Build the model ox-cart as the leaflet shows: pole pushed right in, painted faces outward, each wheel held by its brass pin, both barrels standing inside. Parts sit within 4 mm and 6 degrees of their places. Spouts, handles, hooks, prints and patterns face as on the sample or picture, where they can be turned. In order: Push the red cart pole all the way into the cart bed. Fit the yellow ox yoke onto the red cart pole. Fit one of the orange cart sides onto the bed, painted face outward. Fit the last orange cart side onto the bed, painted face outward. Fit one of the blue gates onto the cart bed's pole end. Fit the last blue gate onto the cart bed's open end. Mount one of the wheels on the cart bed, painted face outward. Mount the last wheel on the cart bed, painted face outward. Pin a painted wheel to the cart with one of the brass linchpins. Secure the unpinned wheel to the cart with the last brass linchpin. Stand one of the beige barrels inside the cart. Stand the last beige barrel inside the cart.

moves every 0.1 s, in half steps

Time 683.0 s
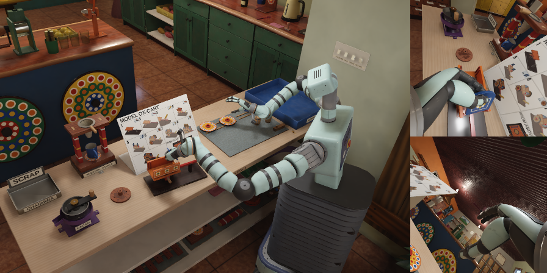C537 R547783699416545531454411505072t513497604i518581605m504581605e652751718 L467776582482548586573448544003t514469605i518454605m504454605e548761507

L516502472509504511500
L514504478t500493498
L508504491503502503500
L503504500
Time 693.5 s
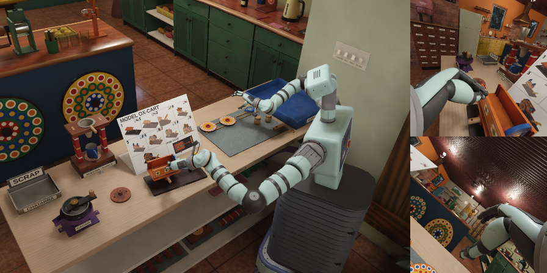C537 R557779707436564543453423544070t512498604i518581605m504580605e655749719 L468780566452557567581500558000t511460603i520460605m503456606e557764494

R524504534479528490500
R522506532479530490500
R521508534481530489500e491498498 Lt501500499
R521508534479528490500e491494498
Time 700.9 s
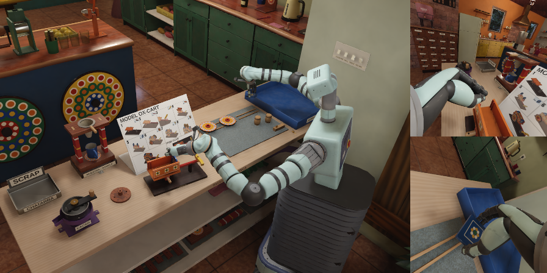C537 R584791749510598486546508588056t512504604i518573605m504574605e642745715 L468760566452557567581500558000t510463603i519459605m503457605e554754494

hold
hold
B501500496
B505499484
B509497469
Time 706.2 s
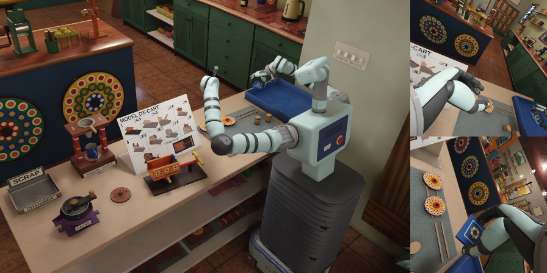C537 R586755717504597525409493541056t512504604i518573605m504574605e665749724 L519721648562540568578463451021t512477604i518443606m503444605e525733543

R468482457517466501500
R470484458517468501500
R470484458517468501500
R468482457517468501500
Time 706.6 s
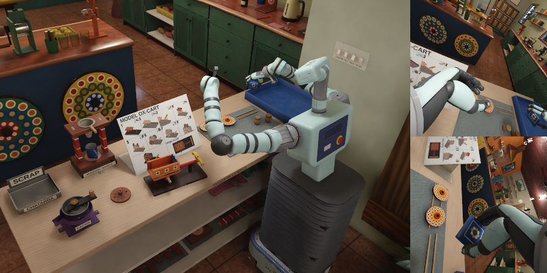C537 R577751707494592539401488512056t512504604i518573605m504574605e657751721 L519721648562540568578463450021t512477604i518443606m503444605e525733543

R468482457520468501500
R470484458520468501500e460514482
R470484458520468501500
R470484458520468501500
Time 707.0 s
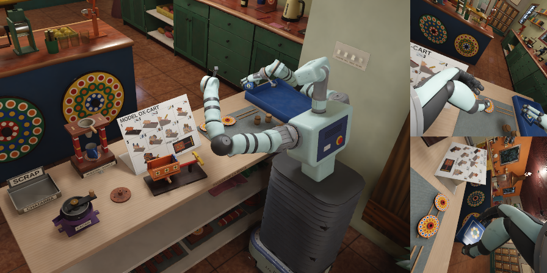C537 R570748699484586549401488489056t512504604i518573605m504574605e649752717 L519722648562540568578463451021t512477604i518443606m503444605e525733543

R468482457520468501500
R468482457521470503500
R468482457520470504500
R468484457521470503500
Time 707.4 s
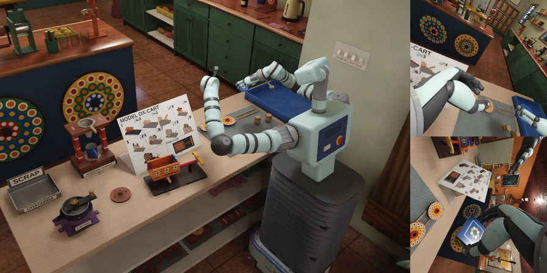C537 R560744688469576558408492461056t512504604i518573605m504574605e642752713 L519721648562540568578463451021t512477604i518443606m503444605e525733543

R468482457521470503500
R467482456521470503500e468504476
R468482454523470504500
R468482454523470504500
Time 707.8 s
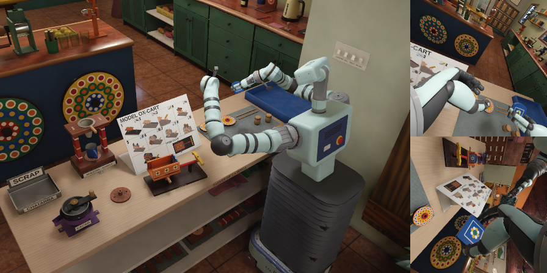C537 R551740679454564561420499440056t512504604i518573605m504574605e635751708 L519721648562540568578463451021t512477604i518443606m503444605e525733543

R465482455523470504500
R464482453522470505500
R465480455522470505500
R465480455523472504500
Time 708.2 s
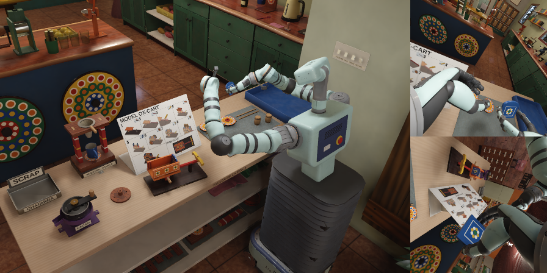C537 R542737668438552559435509424056t512504604i518573605m504574605e629749703 L519722648562540568578463451021t512477604i518443606m503444605e525733543

R462480452525472505500
R462480452523470507500e480474477
R464480453522472505500e489456485
R471482463519478506500e493454489
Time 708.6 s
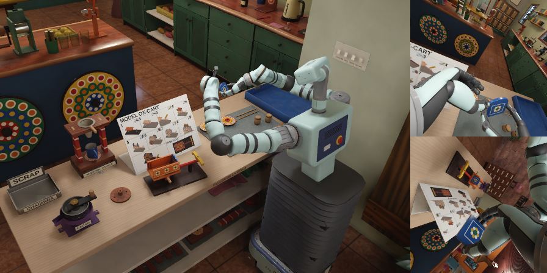C537 R533733659426541554450520416056t512504604i518573605m504574605e624742698 L519721648562540568578463450021t512477604i518443606m503444605e525733543

R482486474512484505500e492474491
R492490485507490504500
R497492492504494501500
hold
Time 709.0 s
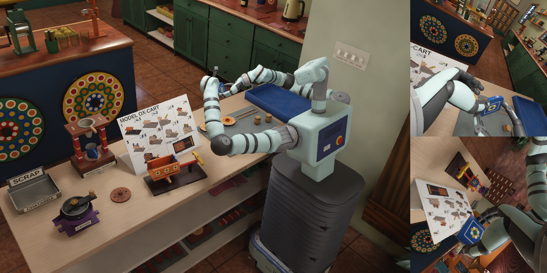C537 R529731655421536550457526413056t512504604i518573605m504574605e623738696 L519722648562540568578463451021t512477604i518443606m503444605e525733543

hold
L504496498
hold
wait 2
R504498501
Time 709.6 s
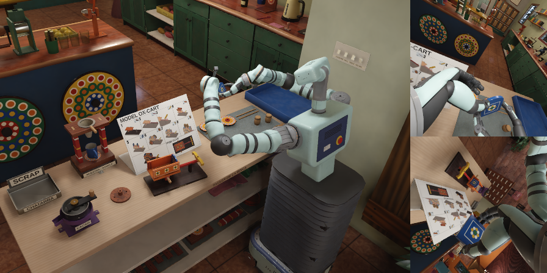C537 R530731655421536550457526413056t512504604i518573605m504574605e623738696 L519721648562540568578463451021t512477604i518443606m503444605e525733543

R506498502
hold
hold
hold
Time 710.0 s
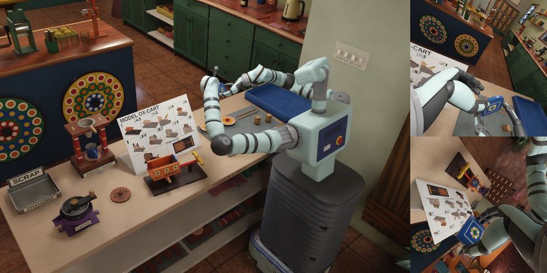C537 R530731655421536550457526413056t512504604i518573605m504574605e623738696 L519721648562540568578463450021t512477604i518443606m503444605e525733543

L509502505
L517506511
L523508517497500500500
L523510519
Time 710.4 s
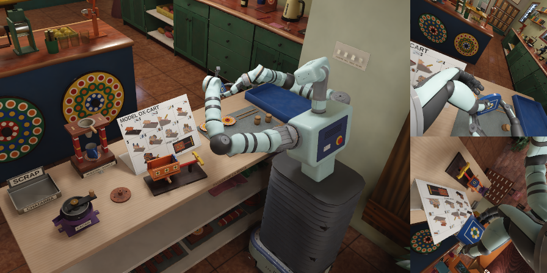C537 R530731655421536550457526413056t512504604i518573605m504574605e623738696 L521723651562540568578462451021t512477604i518443606m503444605e524733545

L523508519
L520506517
L515504510
L510502506
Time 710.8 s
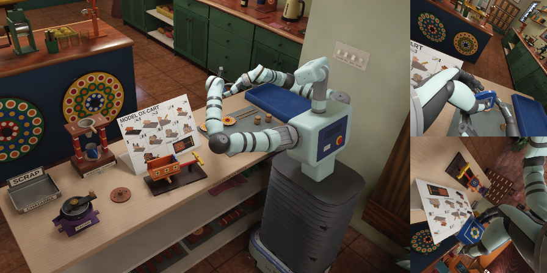C537 R530731655421536550457526413056t512504604i518573605m504574605e623738696 L525725654562541567578462451021t512477604i518443606m503444605e523734547

hold
hold
Lt500498500i500504500m500503500
Lt500496500i500506500m500505500
Li500506500m500505500
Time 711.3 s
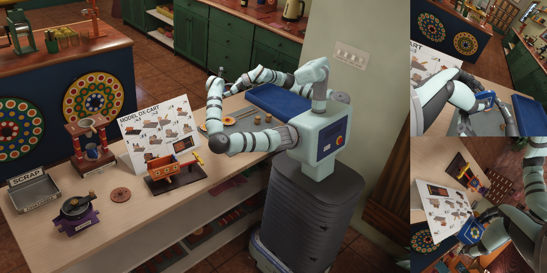C537 R530731655421536550457526413056t512504604i518573605m504574605e623738696 L525726655562541567578462451019t512477604i518445606m503445605e523734548

Lt500496500i500506500m500505500
Lt500497500i500506500m500505500
Lt500497501i500506500m500505500
Lt500497500i500507499m500505500
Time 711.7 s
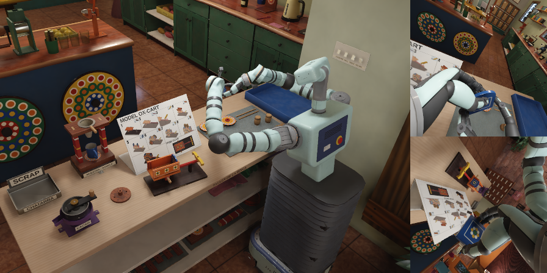C537 R530731655421536550457526413056t512504604i518573605m504574605e623738696 L525726655562541567578462451007t513472604i518453606m504452605e523734548

Lt500496500m500505500
Lt500498499i500503499m500501499
Lt501493498i500504499m500501499
Lt501491497i500505498
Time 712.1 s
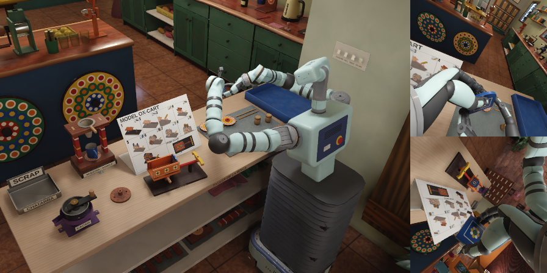C537 R530731655421536550457526413056t513504604i518573605m504574605e623738696 L525726655562541567578462451004t512472605i518456606m503454605e523734548

Lm500502499
Li499506498
hold
hold
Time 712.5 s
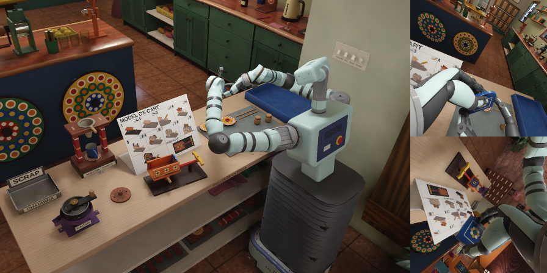C537 R530731655421536550457526413056t513504604i518573605m504574605e623738696 L525726655562541567578462451003t513470604i518456606m503454605e523734548

Rt500502500i500498500 L498482493503500505500
R504496498t499500500i500499500m500499500 L488470480505498512500
R514492493t501499500i500501500m500501500 L465478455507496519500e516506463
R523488488t501499500i500502500m500501500 L446494433510494525500e512548458
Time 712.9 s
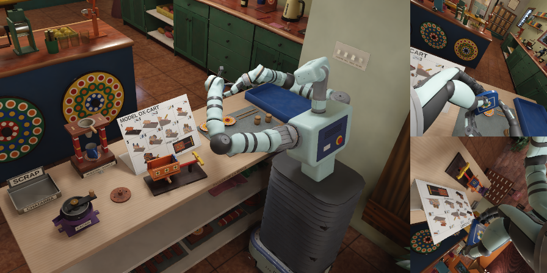C537 R531731655421536550457526413059t511503604i518573605m504576606e623737696 L521722650557543570582471451003t513470604i518456606m503454605e525733543

R532484480t501498500i500503500m500501500 L438510421511492528500e508586462
R538482477t500495500i500507500m500505500 L435522419511488528500e510604469
R534484482t500494500i500507500m500506500 L434528420510484525500e516606475
R527486486t500496500 L437530423508480525500e521598481
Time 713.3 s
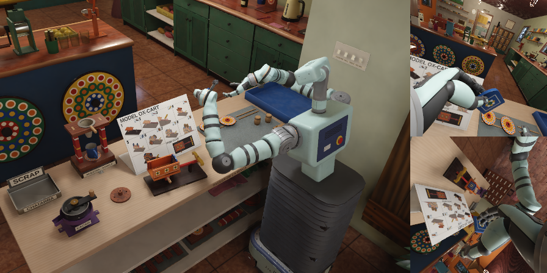C537 R537728650421536550457526413068t512499604i518580605m504579606e624735698 L506727633541546578590492457003t513470604i518456606m503454605e527754536

R519488490 L440534425505476525500
R512492495 L440536425506474524500
L440536425505472522500
L442538427500470521500
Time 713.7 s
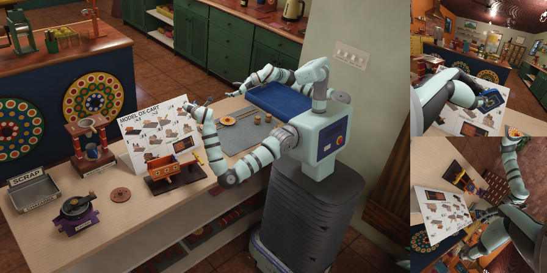C537 R540727649421536550457526413072t512497604i518581605m504581606e625733698 L491735616517548586596511475003t513470604i518456606m503454605e534773532

R503496500 L445538429497468519500e530560499
L446538433496466517500e527554505
L447536436491466516500e525546505
L448536437490466515500
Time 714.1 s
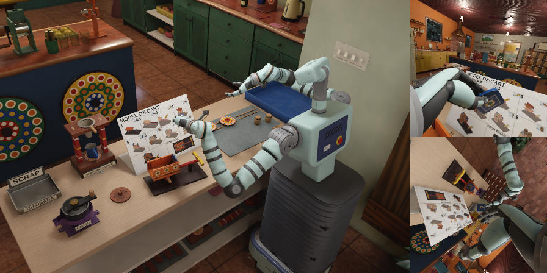C537 R540726649421536550457526413072t512497604i518581605m504581606e625733698 L477744600488552585597524499003t513470604i518456606m503454605e541784532

L450538442490464512500
L451540443488464511500
L453540444487466510500
L452542446485466508500
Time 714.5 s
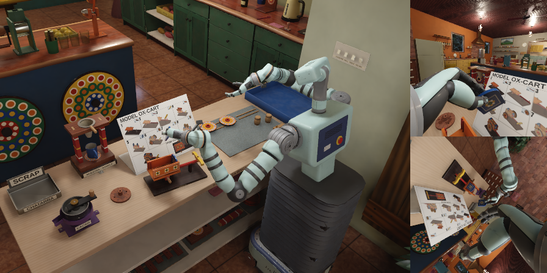C537 R540727649421536550457526413072t512497604i518581605m504581606e625733698 L464753587463556574592533521003t513470604i518456606m503454605e545791533

L455546448484466510500
L458550454484466507500
L467554464483470504500
L478556476485474503500
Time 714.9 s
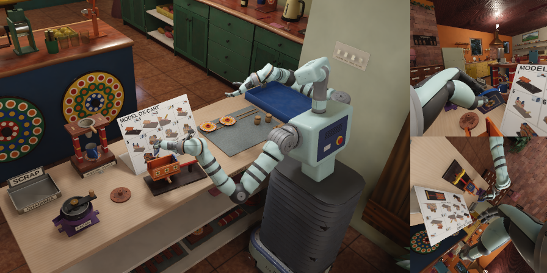C537 R540727649421536550457526413072t512497604i518581605m504581606e625733698 L455763576446561557584540537003t513470604i518456606m503454605e548797536

L489548488490484502500
L498538499496494502500
L503526503
L503514503
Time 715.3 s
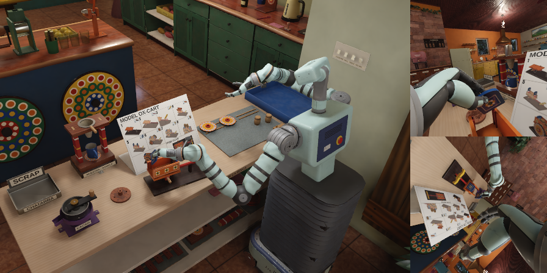C537 R540727649421536550457526413072t512497604i518581605m504581606e625733698 L452774573440564548580543542003t513470604i518456606m503454605e552802539

L503504500
hold
hold
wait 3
L503494503
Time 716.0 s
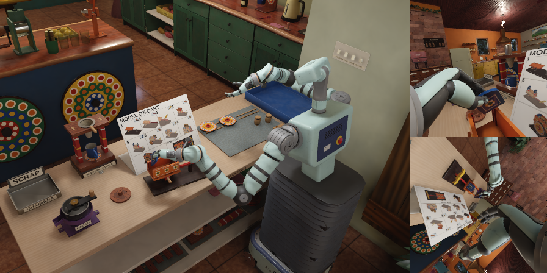C537 R540727649421536550457526413072t512497604i518581605m504581606e625733698 L452775574440564548580543542003t513470604i518456606m503454605e552802539

hold
hold
hold
L504482498
L504468498
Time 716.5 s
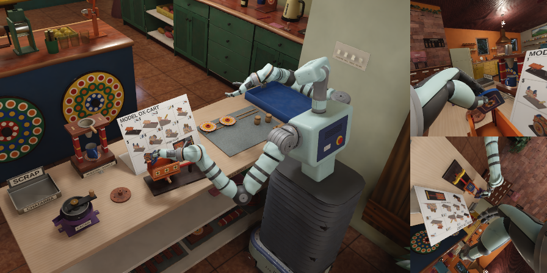C537 R540727649421536550457526413072t512497604i518581605m504581606e625733698 L452775574440564548580543542003t513470604i518456606m503454605e552801539

L503456500
L503448500
L503446500
L503450500
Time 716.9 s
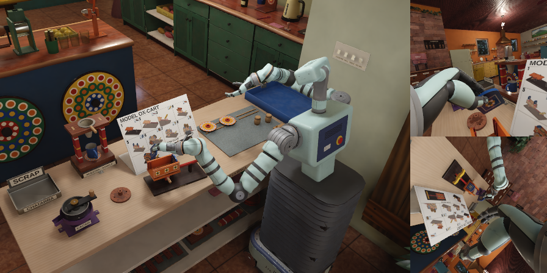C537 R540727649421536550457526413072t512497604i518581605m504581606e625733698 L452764574440564548580543542003t513470604i518456606m503454605e547797539

L503464500
L503480500t500493498i499507497
L503490500
hold
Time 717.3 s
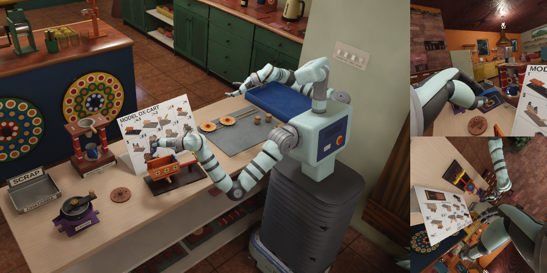C537 R540727649421536550457526413072t512497604i518581605m504581606e625733698 L452760574440564548580543542003t512471604i517456606m503454605e544794539

hold
B500500501
B501503509
B501508523
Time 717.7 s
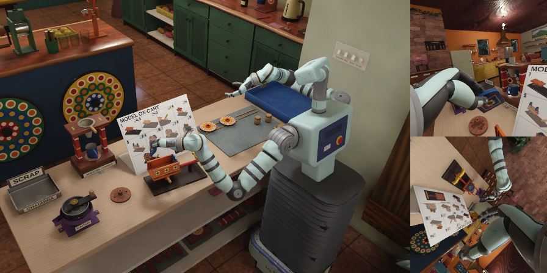C537 R540727649421536549457526413072t512497604i518581605m504581606e623733697 L452760573440564548579543543003t512471604i517456606m503454605e545795537

B502514539
B503518552
B503521561
B503523565
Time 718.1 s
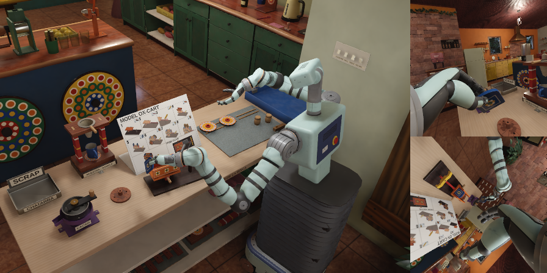C537 R526727626414536536472526408072t512497604i518581605m504581606e602733688 L451760538433564538572543555003t512471604i517456606m503454605e548795518

B504523566
L507492501 B503522562
B502519553
B502514540
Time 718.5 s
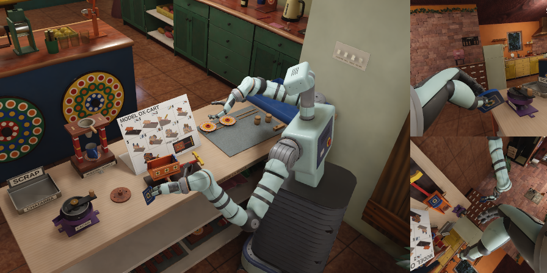C537 R514727596409536520489526404072t512497604i518581605m504581606e578733672 L458760496427564524560543567003t512471604i517456606m503454605e557794495

B502508525
B501503510
hold
hold
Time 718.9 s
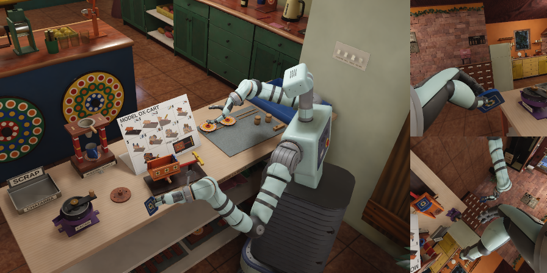C537 R513727589408536515494526404072t512497604i518581605m504581606e572733668 L461760486426564521557543570003t512471604i517456606m503454605e560794489

L501498498500498500500t502493498i500506498
L501500496
hold
hold
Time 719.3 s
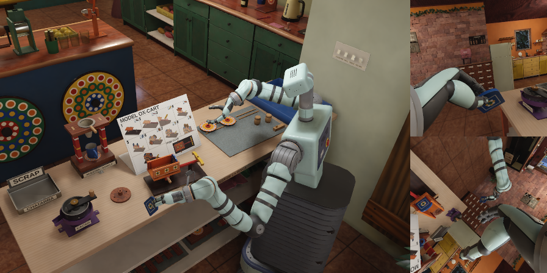C537 R513727589408536515494526404072t512497604i518581605m504581606e572733667 L461760486426564520557543570003t513471604i518456606m503454605e559795490

hold
R512486505 L503478508497500500500
R521476510 L502462520494500498500
R528470529 L498460551490502497500
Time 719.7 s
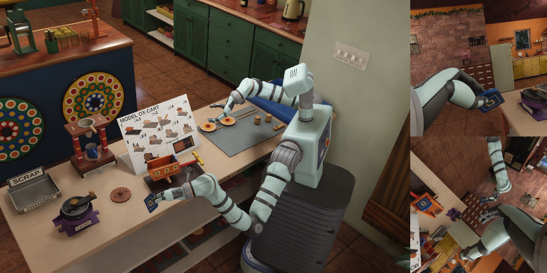C537 R514724590408536516494526404072t512497604i518581605m504581606e573732668 L460756488426565519557544569003t513471604i518456606m503454605e557792489

R532466546 L494464584485502495500
R528470547 L494474603485502495500
R520480535 L493484607487502494500
R512488520 L491494606487504494500e453486534
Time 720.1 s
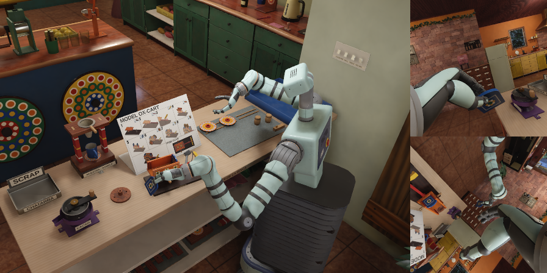C537 R520719599408536515494525403072t512497604i518581605m504581606e576729676 L458751509429570512560549564003t513471604i518456606m503454605e547789495

R508492509 L493500604485504495500e456488536
L493502604485504495500e454492548
L494504605487504494500e452494556
L493508607487502494500e454496563
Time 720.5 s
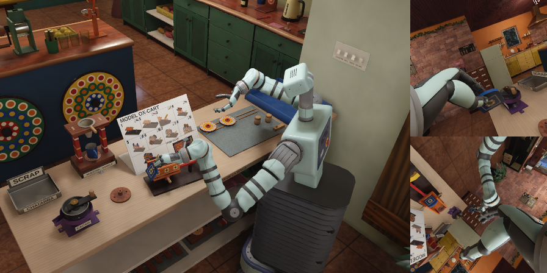C537 R520718600408536515494526404072t512497604i518581605m504581606e577728677 L456753529432573507562553557003t513471604i518456606m503454605e536787505

L493510607485502495500e459496570
L494510605487504494500e465496572
L494516603488504495500e470496572
L494522603488504495500e476498569
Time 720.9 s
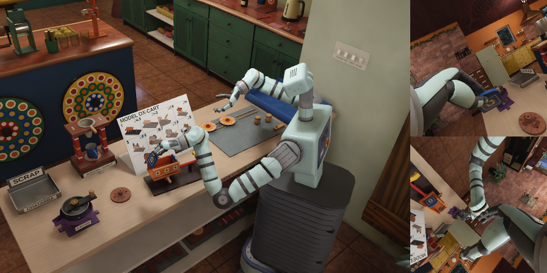C537 R520718601408536516494526404072t512497604i518581605m504581606e577728677 L454757555436576498566556550003t513471604i518456606m503454605e528787521

L495528598488502495500e481498565
L495542583490502497500
L496554563491504498500
L500552534494502498500
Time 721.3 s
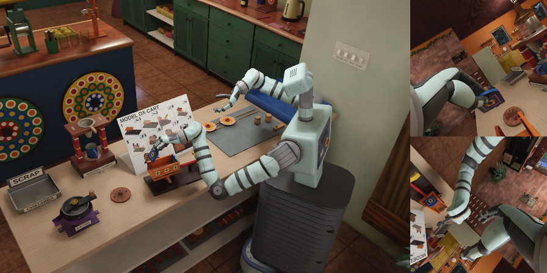C537 R520718601408536515494526404072t512497604i518581605m504581606e577728677 L452767574438578493568559544003t513471604i518456606m503454605e526788533

L502542510
L503526500
L503514500
hold
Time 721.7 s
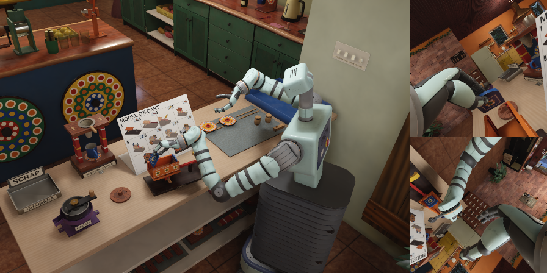C537 R520718600408536515494526404072t512497604i518581605m504581606e577728677 L452774575438578492569558543003t513471604i518456606m503454605e528791532

hold
hold
hold
hold
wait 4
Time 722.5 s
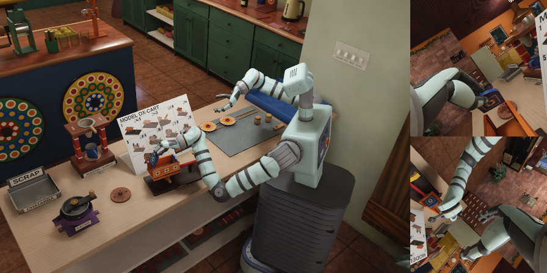C537 R520718601408536515494526404072t512497604i518581605m504581606e577728677 L452774575438578492569558543003t513471604i518456606m503454605e528791532

L504498498503496497500
L503498497502494494500
L503498500501496496500
hold
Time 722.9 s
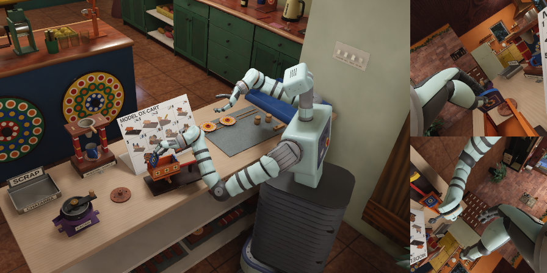C537 R520718601408536515494526404072t512497604i518581605m504581606e577728677 L452775574441580492569556546003t513471604i518456606m503454605e528791534

L503500500
R504496498 L503504500
L503502503
L500498506502500501500
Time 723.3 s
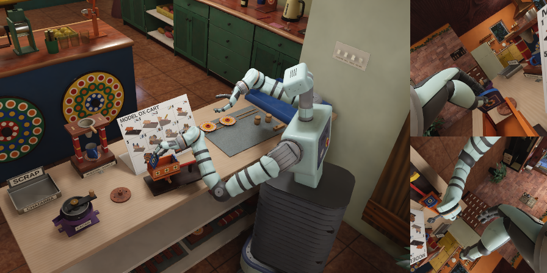C537 R520718600408536515494526404072t512497604i518581605m504581606e577728677 L452776575441580492569556546003t513471604i518456606m503454605e529791534

L503498503505500504500e497496495
L505500497509500505500
L507498495509500502500
L505494497507500495500
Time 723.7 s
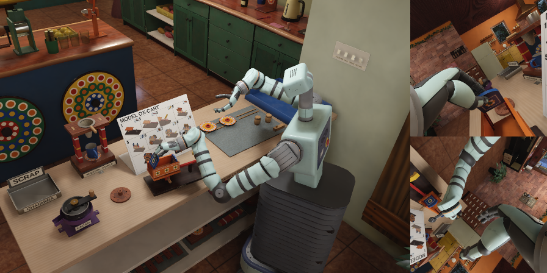C537 R520718600408536515494526404072t512497604i518581605m504581606e577728677 L452776574440580496568554549003t513471604i518456606m503454605e529792532

L498492496509502484500
L490490494515502473500
L488492492516500469500
L487492491516500469500
